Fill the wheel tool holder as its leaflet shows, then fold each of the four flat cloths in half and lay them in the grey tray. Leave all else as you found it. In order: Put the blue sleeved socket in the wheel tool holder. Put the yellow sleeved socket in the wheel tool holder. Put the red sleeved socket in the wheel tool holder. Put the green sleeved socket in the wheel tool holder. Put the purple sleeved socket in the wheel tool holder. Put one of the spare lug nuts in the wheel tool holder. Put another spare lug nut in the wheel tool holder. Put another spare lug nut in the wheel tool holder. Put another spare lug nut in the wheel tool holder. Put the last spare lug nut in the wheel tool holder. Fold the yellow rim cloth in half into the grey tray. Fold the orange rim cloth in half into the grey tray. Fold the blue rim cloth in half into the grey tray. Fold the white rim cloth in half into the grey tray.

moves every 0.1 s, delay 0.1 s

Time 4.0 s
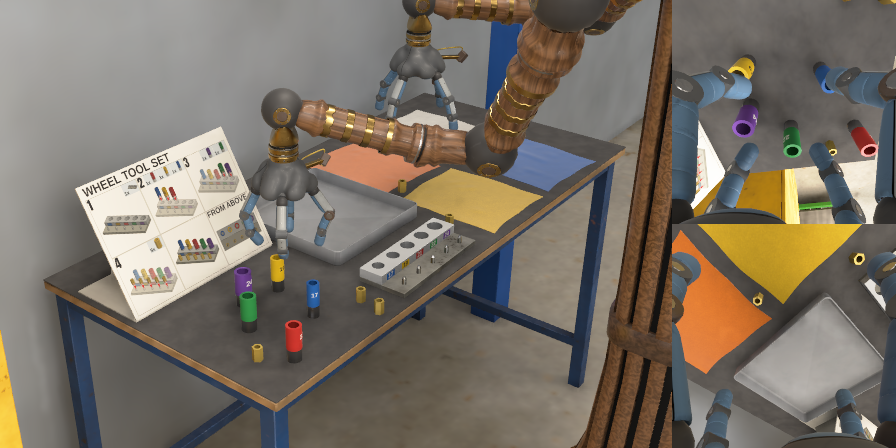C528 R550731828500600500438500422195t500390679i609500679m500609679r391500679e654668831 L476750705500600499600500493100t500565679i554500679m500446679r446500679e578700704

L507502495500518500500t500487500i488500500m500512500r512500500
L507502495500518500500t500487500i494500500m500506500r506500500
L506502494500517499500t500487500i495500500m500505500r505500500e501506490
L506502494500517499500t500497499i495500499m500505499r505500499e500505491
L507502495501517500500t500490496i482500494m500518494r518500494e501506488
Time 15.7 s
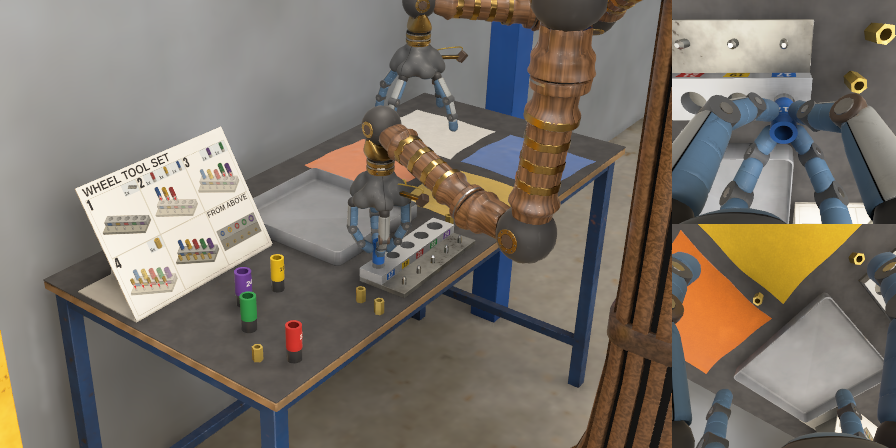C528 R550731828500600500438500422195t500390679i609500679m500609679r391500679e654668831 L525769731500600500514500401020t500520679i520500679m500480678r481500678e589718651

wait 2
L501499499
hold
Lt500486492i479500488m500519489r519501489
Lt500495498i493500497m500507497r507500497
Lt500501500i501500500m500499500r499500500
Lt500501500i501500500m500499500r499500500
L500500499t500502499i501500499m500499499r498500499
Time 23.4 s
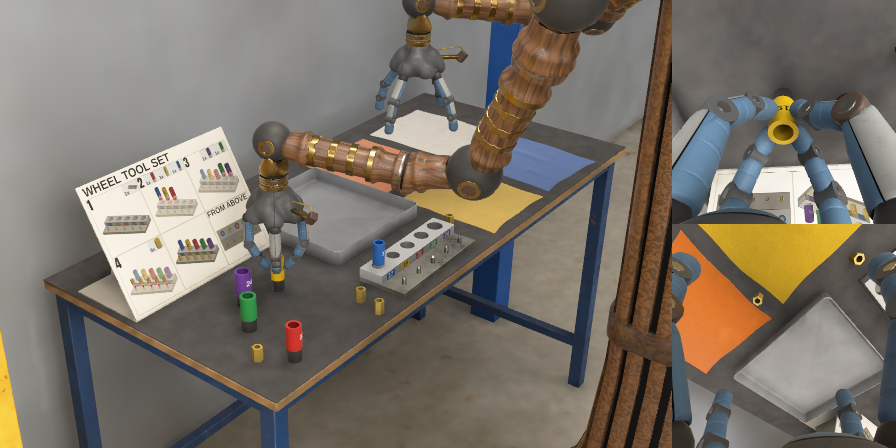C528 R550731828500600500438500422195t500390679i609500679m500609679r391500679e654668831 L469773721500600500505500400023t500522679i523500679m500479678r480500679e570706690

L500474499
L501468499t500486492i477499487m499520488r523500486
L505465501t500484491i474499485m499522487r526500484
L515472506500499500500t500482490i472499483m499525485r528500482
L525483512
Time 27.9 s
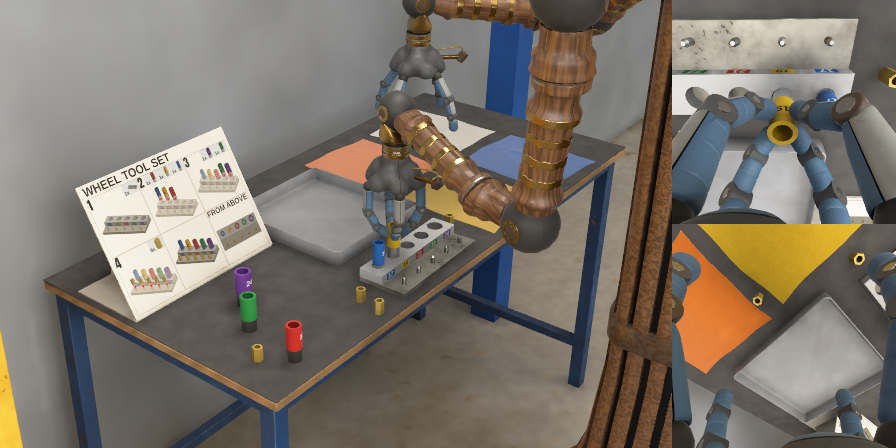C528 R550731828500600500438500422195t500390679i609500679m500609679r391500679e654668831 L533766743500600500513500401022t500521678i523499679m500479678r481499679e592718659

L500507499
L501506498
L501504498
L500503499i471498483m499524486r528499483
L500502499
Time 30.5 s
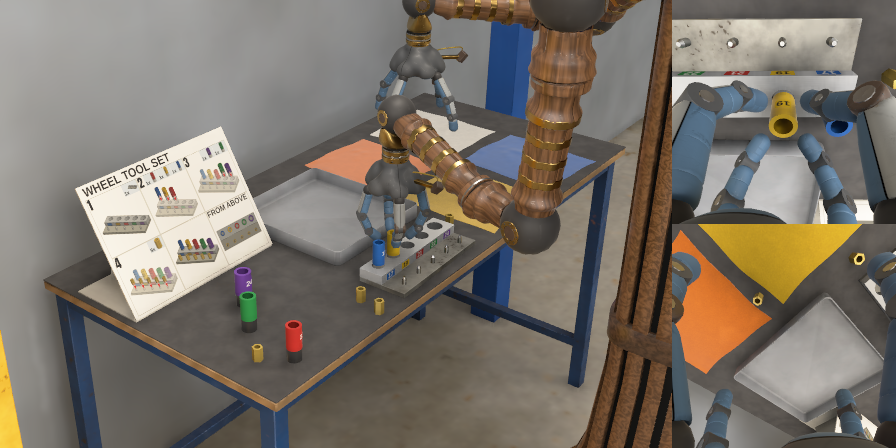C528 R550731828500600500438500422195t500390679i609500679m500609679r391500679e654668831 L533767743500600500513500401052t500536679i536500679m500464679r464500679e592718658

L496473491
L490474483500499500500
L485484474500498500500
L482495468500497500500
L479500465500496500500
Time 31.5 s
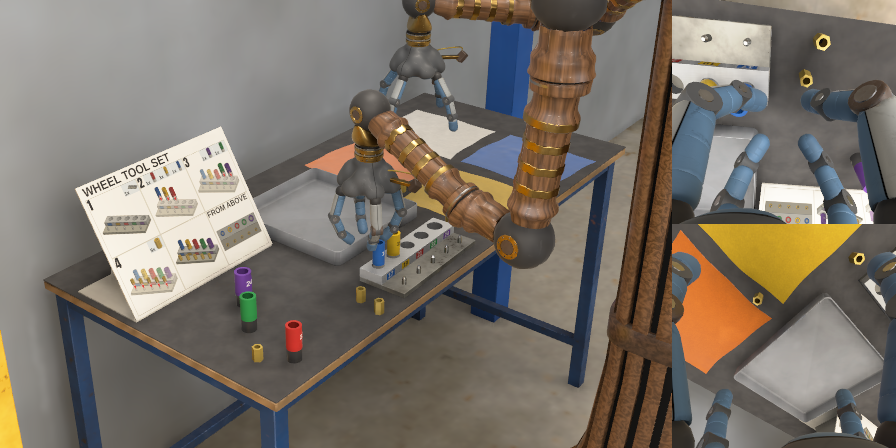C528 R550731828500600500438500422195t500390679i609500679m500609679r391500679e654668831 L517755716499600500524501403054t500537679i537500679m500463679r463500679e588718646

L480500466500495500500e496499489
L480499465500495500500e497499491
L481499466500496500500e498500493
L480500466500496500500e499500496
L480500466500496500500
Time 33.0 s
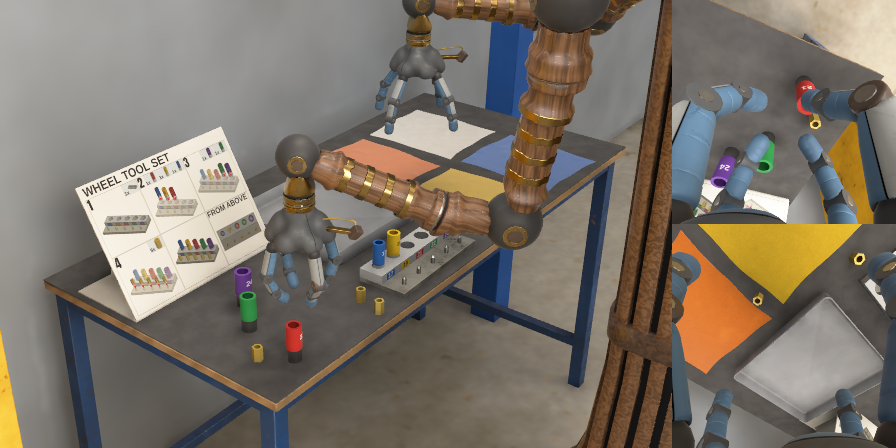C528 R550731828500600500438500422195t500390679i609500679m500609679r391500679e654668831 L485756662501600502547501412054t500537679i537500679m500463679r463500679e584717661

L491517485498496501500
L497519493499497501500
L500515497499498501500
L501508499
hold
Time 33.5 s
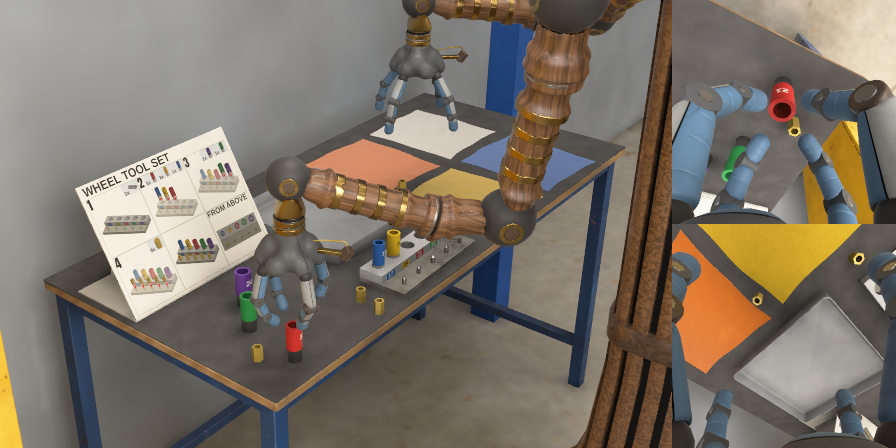C528 R550731828500600500438500422195t500390679i609500679m500609679r391500679e654668831 L481764656500600500552500414054t500537679i537500679m500463679r463500679e582716663

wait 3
L501500499
hold
L502500500
hold
hold
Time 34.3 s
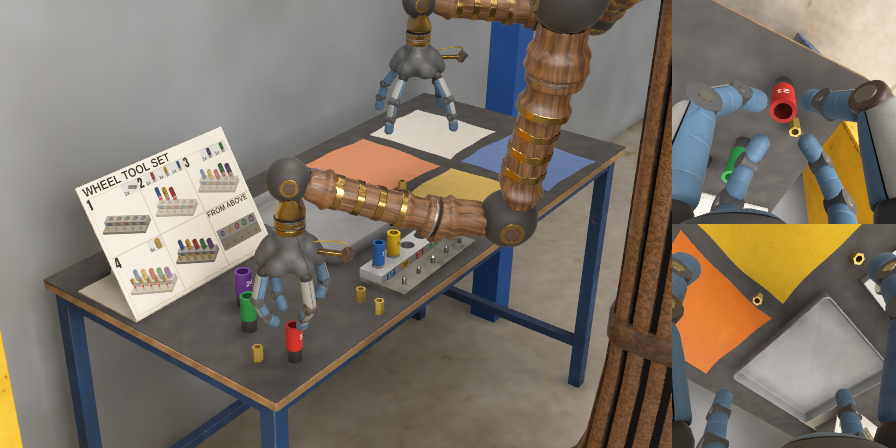C528 R550731828500600500438500422195t500390679i609500679m500609679r391500679e654668831 L481764656500600500552500414054t500537679i537500679m500463679r463500679e583716663

L501503500
L501507500
L502510499
L502512499e502500500
L502513499501500500500
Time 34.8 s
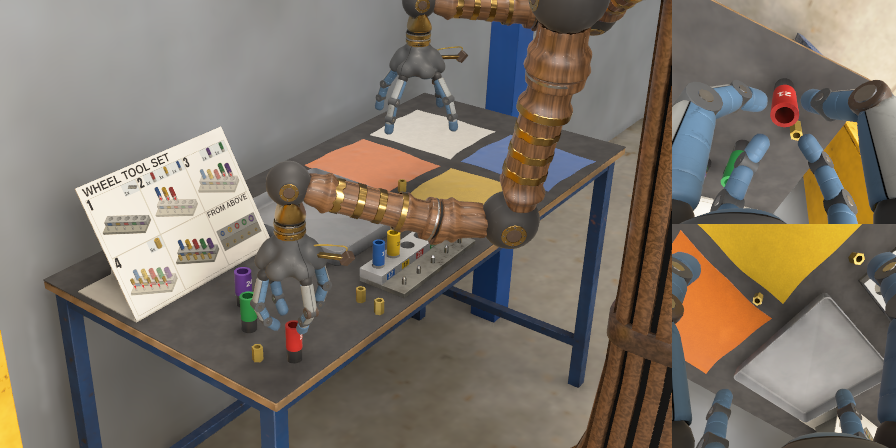C528 R550731828500600500438500422195t500390679i609500679m500609679r391500679e654668831 L481767656500600500552500414054t500537679i537500679m500463679r463500679e583717661

L501513500
L501511499
L502507499
L502504499
hold
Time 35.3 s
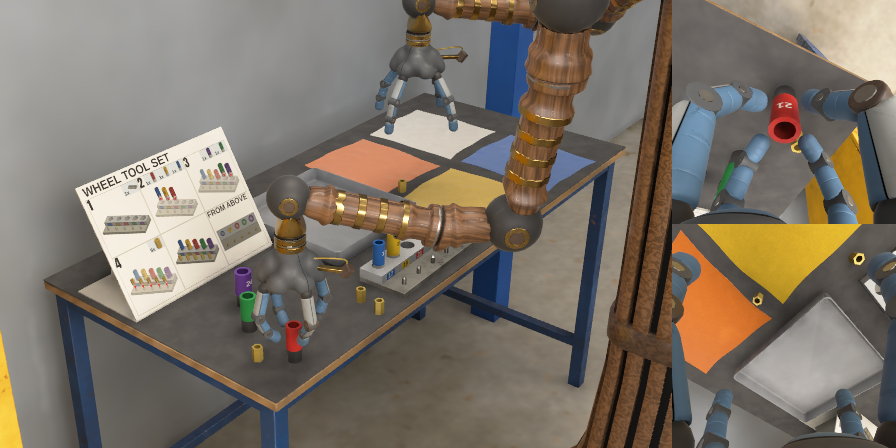C528 R550731828500600500438500422195t500390679i609500679m500609679r391500679e654668831 L481773656500600500552500414054t500537679i537500679m500463679r463500679e584717659

hold
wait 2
Lt500497500i498500500m500503500r503500500
Lt500495500i495500500m500505500r505500500
Lt500495500m500505500
Lt500495500i495500500m500506500r505500500
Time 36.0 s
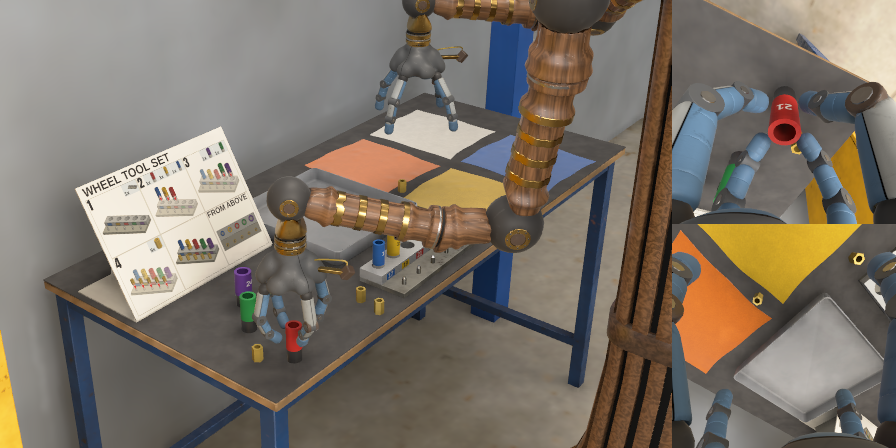C528 R550731828500600500438500422195t500390679i609500679m500609679r391500679e654668831 L481774656500600500552500414047t500533679i534500679m500466679r466500679e585717659

Lt500495500i495500500m500506500r505500500
Lt500495500i495500500m500506500r505500500
Lt500495500i495500500m500506500r505500500
Lt500495500i495500500m500506500r505500500
Lt500495500i495500500m500506500r505500500
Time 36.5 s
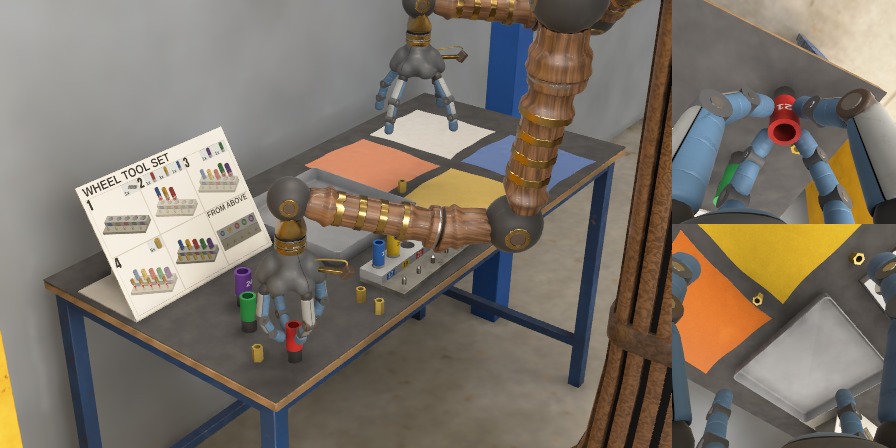C528 R550731828500600500438500422195t500390679i609500679m500609679r391500679e654668831 L481774656500600500552500414032t500526679i527500679m500474679r473500679e585717659

Lt500500499i495500500m500506500r506500500
Lt500501499i499500500m500501499r506500500
Lt500494497i494500497m500507496r505500497
Lt500486494i484499491m500516491r514500491
Lt500484493i479499489m500520489r518500489
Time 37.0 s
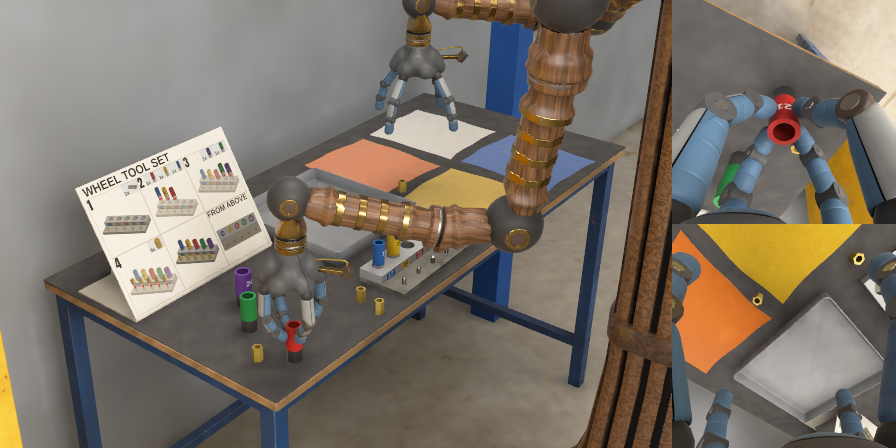C528 R550731828500600500438500422195t500390679i609500679m500609679r391500679e654668831 L481774656500600500552500414027t500524679i524501679m500478679r477500679e585717659

hold
Li481501490m500520489
hold
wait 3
L502498499
hold
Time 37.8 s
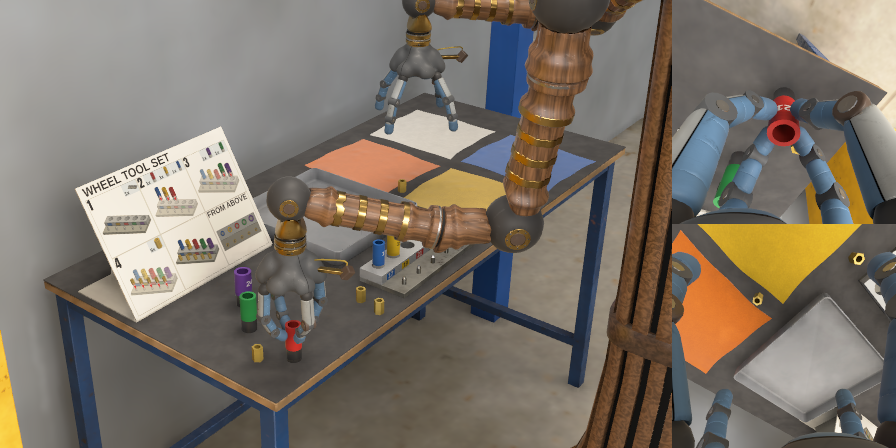C528 R550731828500600500438500422195t500390679i609500679m500609679r391500679e654668831 L481774656500600500552500414025t500523679i523500679m500478679r478499678e585717659

hold
L502499500
hold
L502498499
L502493499
L502487499i480501489m501521489r519501490
L502480500
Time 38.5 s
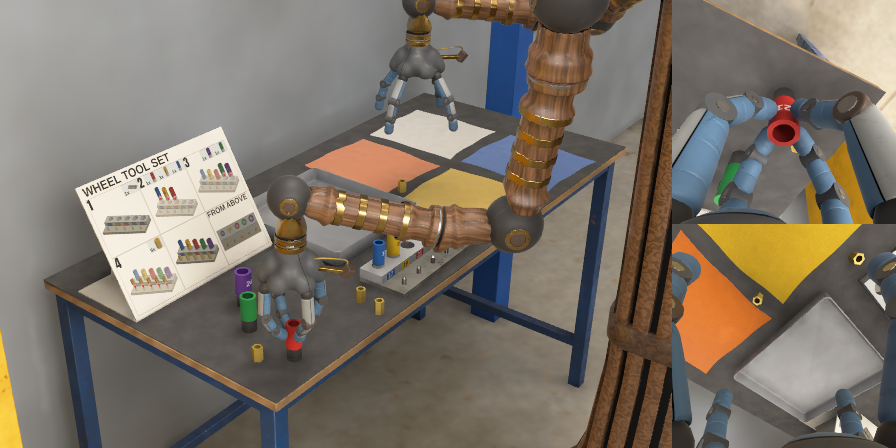C528 R550731828500600500438500422195t500390679i609500679m500609679r391500679e654668831 L481772656500600500552500414025t500523679i523500679m500478679r478499678e585717659

L502473501t500484492i478500487m501523487r521501488
L503467504500501500500t500483491i475500486m500525486r523501487
L506465511500502500500t500481490i474500484m500527484r525501485e495496520
L510475522500503500500e501498513
L514487533500504500500e507500504
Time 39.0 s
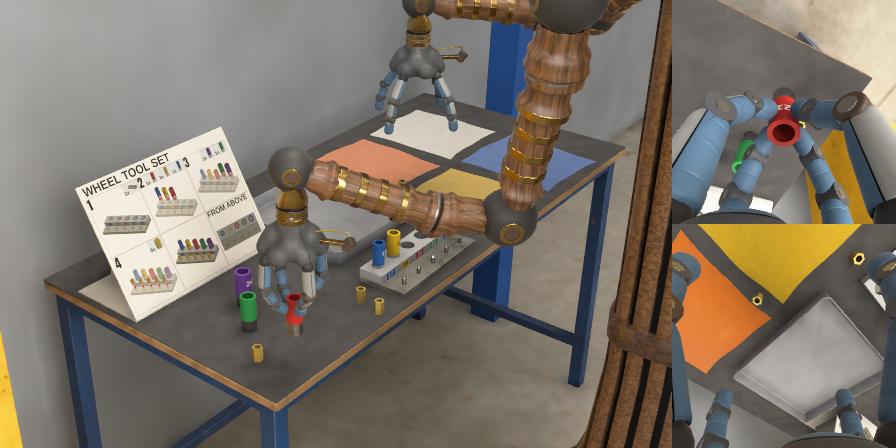C528 R550731828500600500438500422195t500390679i609500679m500609679r391500679e654668831 L482757659500600501551501414025t500523679i523500679m500478679r478500678e583716664

L516495537500505500500e509501500
L516499538500505500500
L516500537500505499500
L516500537500505499500
L516499537501504500500e506499508
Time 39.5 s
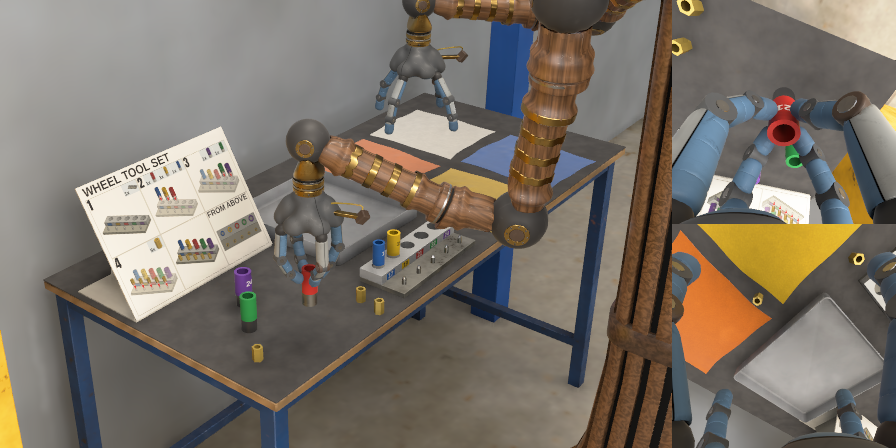C528 R550731828500600500438500422195t500390679i609500679m500609679r391500679e654668832 L490754679500600500543500410025t500523679i523500679m500478679r478500678e587717662

L516499537501504500500e507498511
L517499537501505499500e506497515
L517499537501505499500e506497517
L516499537500505500500e507497519
L515499537500505500500e507496521
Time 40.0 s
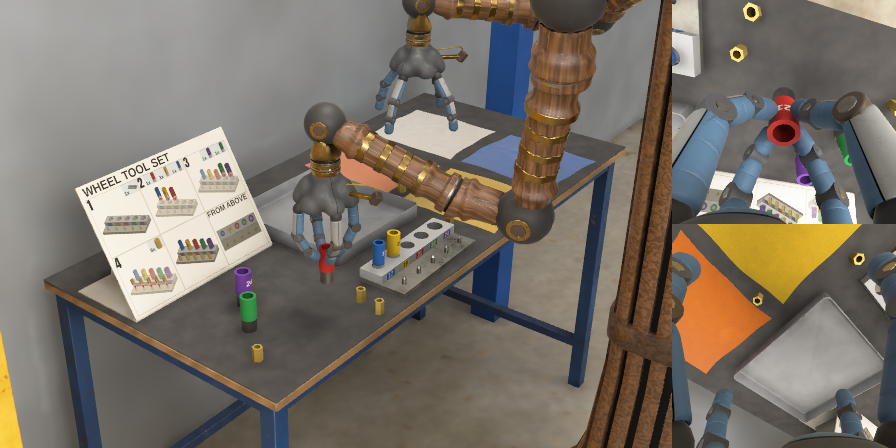C528 R550731828500600500438500422195t500390679i609500679m500609679r391500679e654668831 L498754700500600500535500406025t500523679i523500679m500478679r478500678e591716666

L515499537501505500500e507495522
L515499536501504500500
L516499537501504500500
L517499536500505500500
L518499536500505500500e508493522
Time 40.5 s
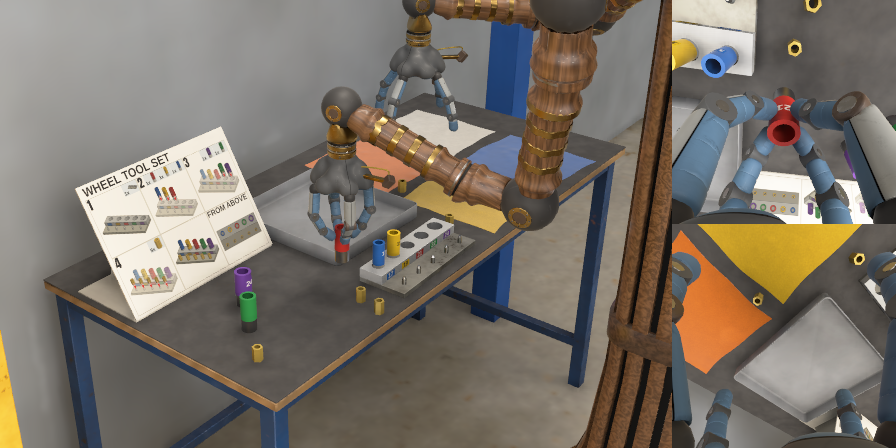C528 R550731828500600500438500422195t500390679i609500679m500609679r391500679e654668831 L505754719500600500527500404025t500523679i523500679m500478679r478500678e595714676

L520499535500505500500e509493520
L522498534501505500500e509494517
L523499532501504500500e509495515
L524499532501504500500e509494515
L524499531500504500500e509493516
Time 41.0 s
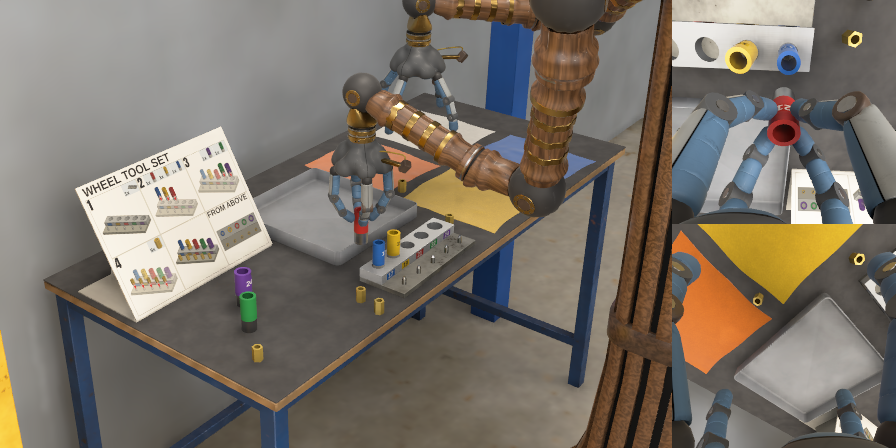C528 R550731828500600500438500422195t500390679i609500679m500609679r391500679e654668831 L517754742500600500517500402025t500523679i523500679m500478679r478500678e600711684

L525499531e510492516
L526499529e510494513
L531500517e511499500
L535501504i474501484m501526485r525502485e512505486
L532503493e508508477
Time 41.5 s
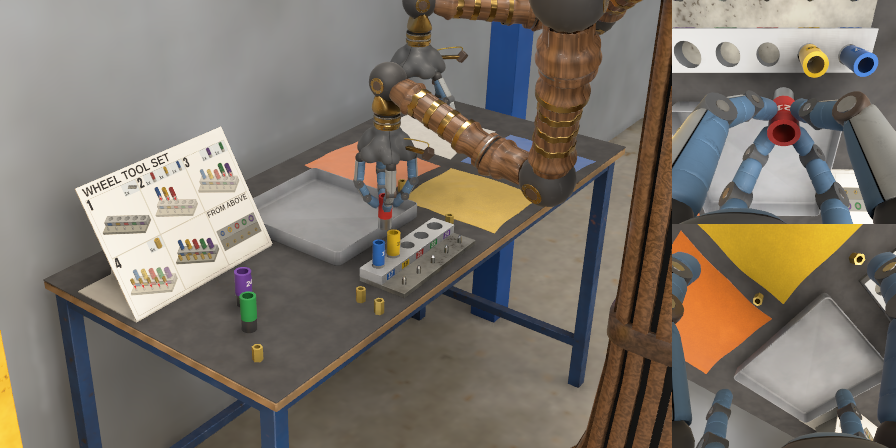C528 R550732829500600500438500422195t500390679i609500679m500609679r391500679e654668831 L531755758500600500514500401025t500523679i523500679m500478679r478500678e605709688

L525505488e502508476
L515508490e499506483
L506510494e499503493
L501506497
L500501498
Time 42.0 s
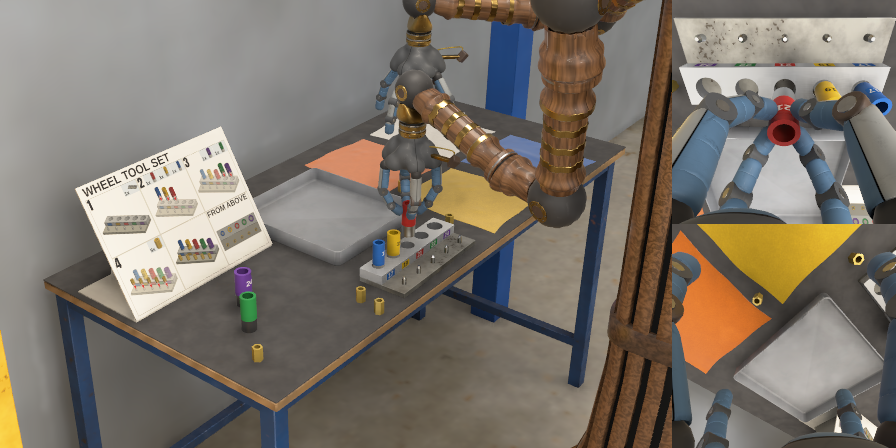C528 R550731828500600500438500422195t500390679i609500679m500609679r391500679e654668831 L543759755499600500514500401025t500523679i523500679m500478679r478500678e607714676

hold
hold
hold
L500499498
L499500498
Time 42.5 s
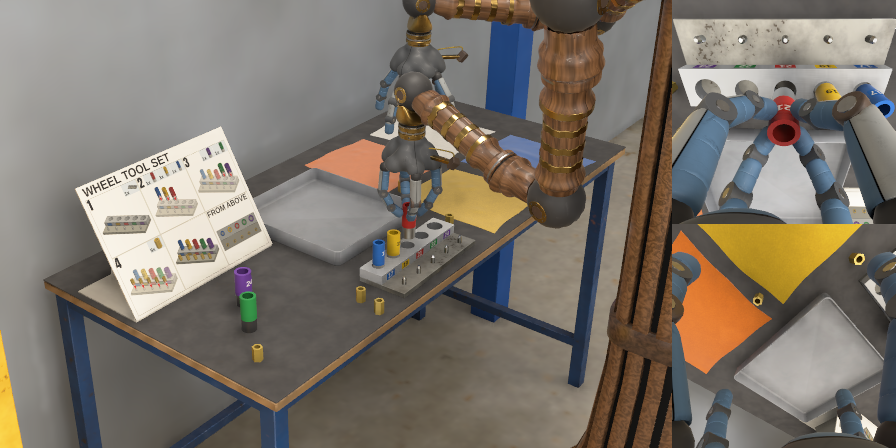C528 R550731828500600500438500422195t500390679i609500679m500609679r391500679e654668831 L543759755500600500514500401025t500523679i523500679m500478679r478500678e607714676

hold
L500499498
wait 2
L500500498
L500501497
L501503497
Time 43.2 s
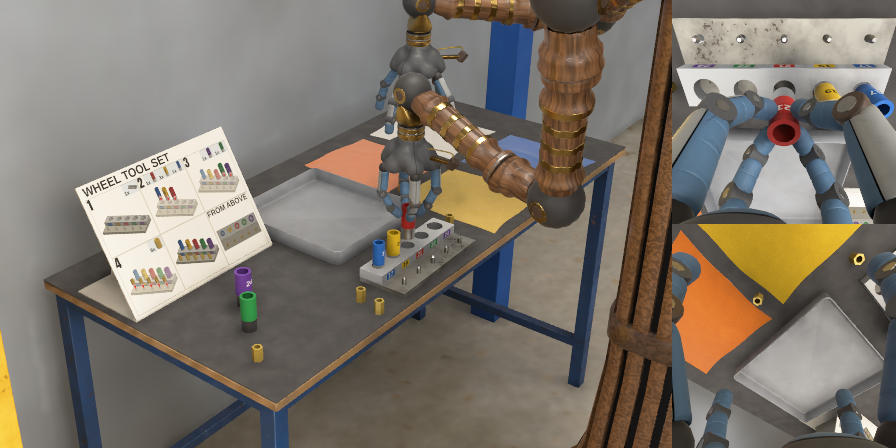C528 R550731828500600500438500422195t500390679i609500679m500609679r391500679e654668831 L542760755500600500514500401025t500523679i523500679m500478679r478500678e607714676

L501504498
L501505498
L501506498
L501506498
L500506498
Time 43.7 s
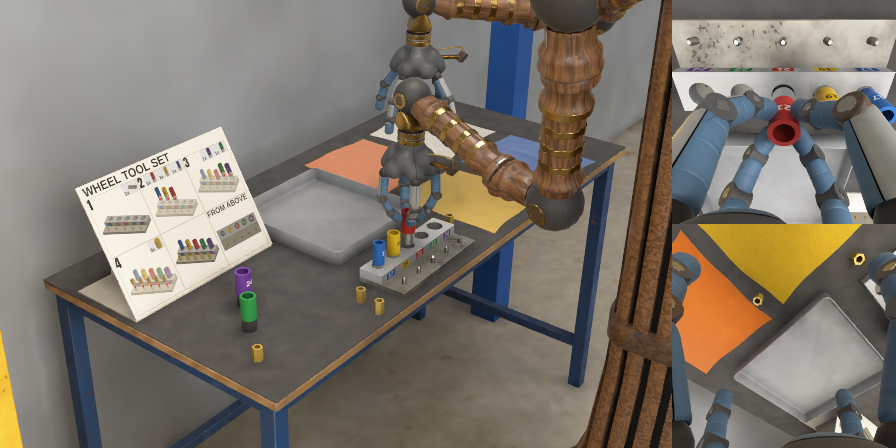C528 R550731828500600500438500422195t500390679i609500679m500609679r391500679e654668831 L542763754500600500514500401025t500523679i523500679m500478679r478500678e606714674

L500506498
L501507498
L501507499
L500506499
L500505498
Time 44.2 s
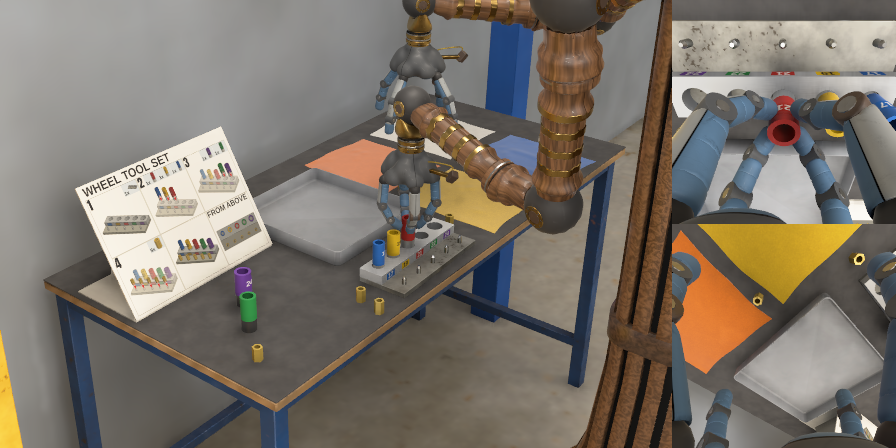C528 R550731828500600500438500422195t500390679i609500679m500609679r391500679e654668831 L542767754500600500514500401025t500523679i523500679m500478679r478500678e605715672

L501504498
L501503498
hold
L500500498
hold
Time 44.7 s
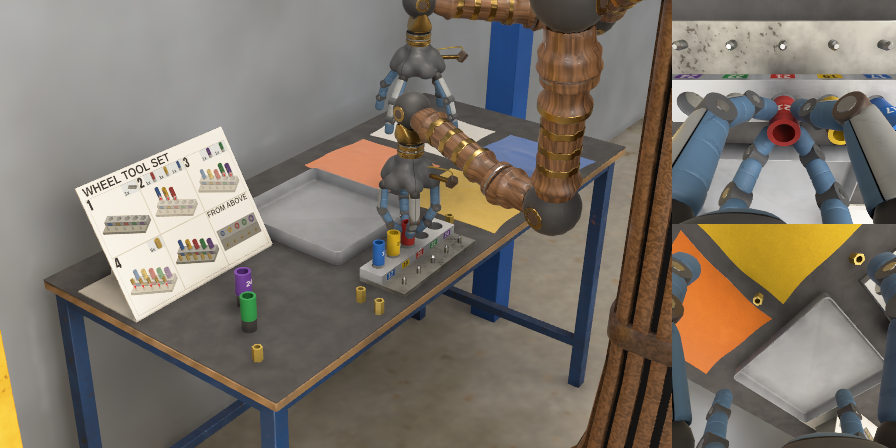C528 R550731828500600500438500422195t500390679i609500679m500609679r391500679e654668831 L542770754500600500514500401025t500523679i523500679m500478679r478500678e604715671

hold
hold
L501499499t500490495i486501493m501514493r513501493
Lt500499500i499500500m500501500r501500500
Lt500501500i501500500m500499500r499500500
Lt500501500i501500500m500499500r499500500
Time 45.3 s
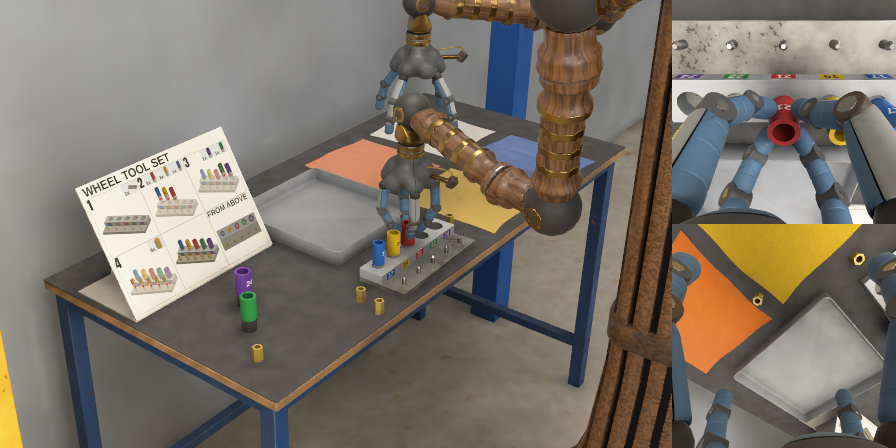C528 R550731828500600500438500422195t500390679i609500679m500609679r391500679e654668831 L542770754500600500514500401027t500524680i524500679m500477680r477499679e604715671

Lt500502499i501500499m500499499r498500499
Lt500502499i502500499m500498499r498500499
Lt500508499i508500499m500490499r491500499
Lt500510500i511500500m500487499r489500500
Li508500500m500490500
Lm500496501
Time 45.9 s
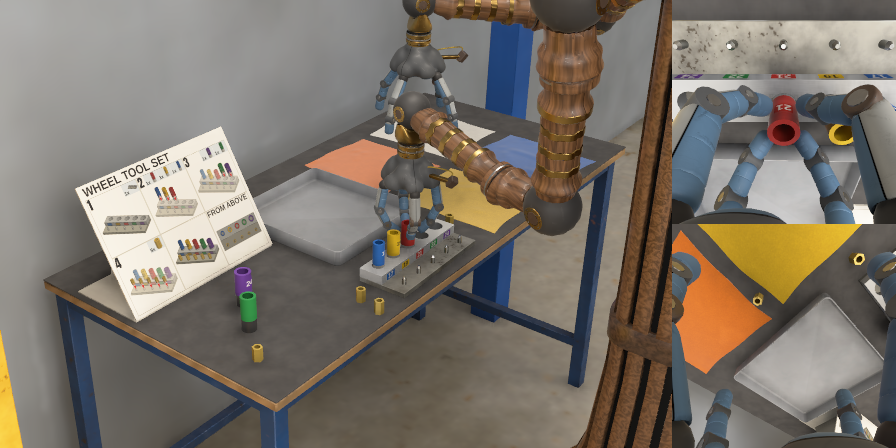C528 R550731828500600500438500422195t500390679i609500679m500609679r391500679e654668831 L542770754500600500514500401044t500532679i531500678m500468678r469499678e604715671

hold
hold
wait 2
R500500499 L500495498t500502500i502500500m500498499r498501500
R500501499500501500500 L500489498
R499502500500502500500 L501484498m500498500e506496511
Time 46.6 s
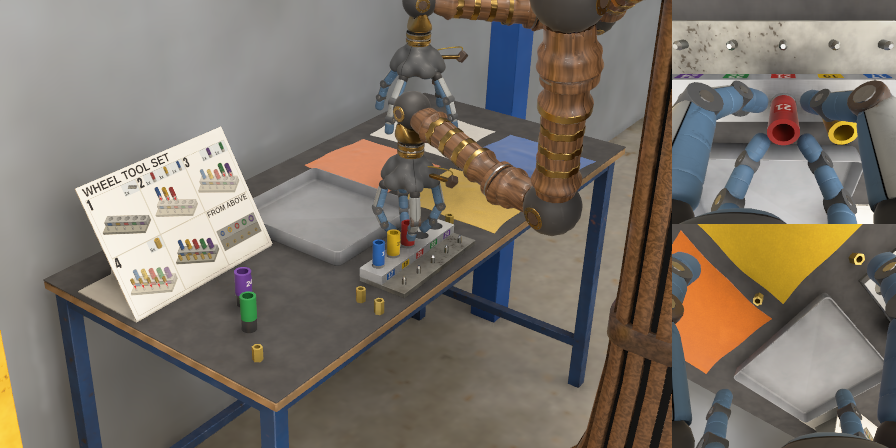C528 R550732829500600500438500422195t500390679i609500679m500609679r391500679e654668831 L542769754500600500514500401052t500536679i536500678m500464679r464500678e604715671

R499503501 L500480498
R499504501500502500500 L497475496500499500500
R499505501500503500500 L493473491500496500500
R499505501501503500500 L486481486500490500500
R499506501501503500500 L478492480500485500500e501497510
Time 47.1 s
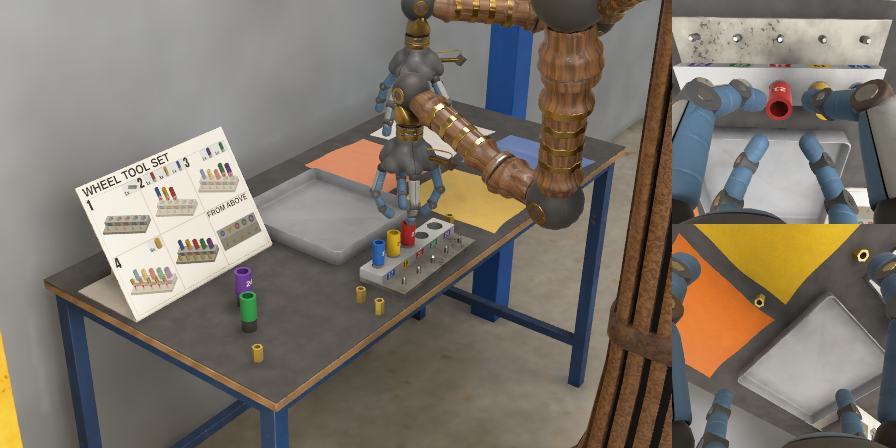C528 R549734830500600499435499424195t500390679i609500679m500609679r391500679e653669831 L541757753500600500516500401056t500538679i537500678m500462679r462500679e606714675

R498506502500503500500 L475497478500482500500e500498509
R498505503500503500500 L475499477499482500500e498498508
R499505503500503500500 L475500477499482500500e497498508
R499505502501503500500 L476500478500482500500e497497509
R499505502501503500500 L476500478500482501500e497497510
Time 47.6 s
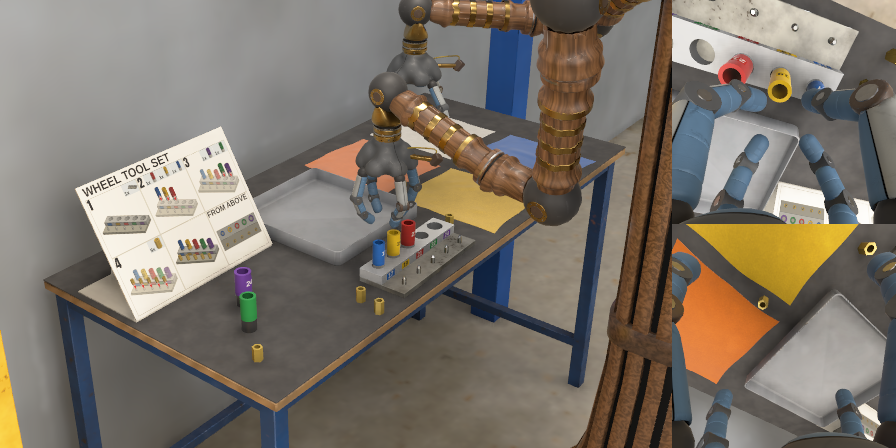C528 R548738832500600499430500428195t500390679i609500679m500609679r391500679e652670830 L527755742500600500547500412056t500538679i537500678m500462679r462500679e605713678

R499505502500503500500 L475500477500482501500e497496512
R499505502500503501500 L475499478500483500500
R499506502500502501500 L476499478500483500500
R499506502500502500500 L476500477499482501500
R499505501500503500500 L475500478500482501500
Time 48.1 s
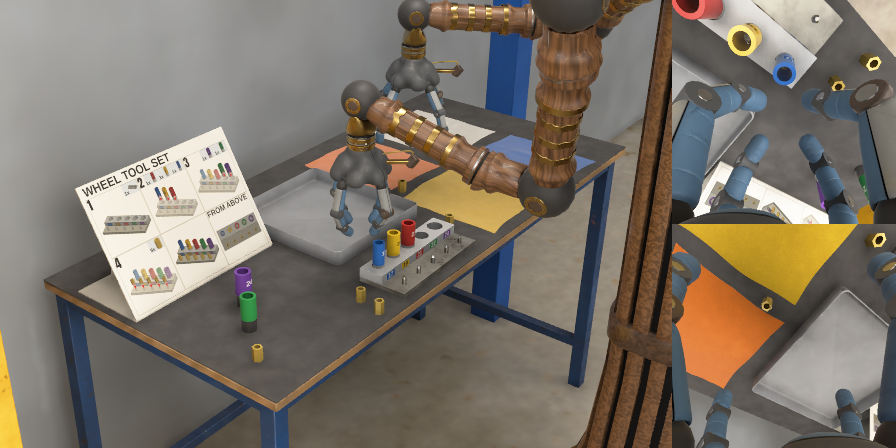C528 R547741834500600499427499432195t500390679i609500679m500609679r391500679e652671829 L514755730501600500574500433056t500538679i537500678m500462679r462500679e603711683

R499505501501503500500 L475500478500482501500
R499505502501503500500 L475499477500483501500
R498505502500503500500 L476499478500483501500e488492519
R498505502500503500500 L476499478500482500500
R499505502501503500500 L476499478500482500500
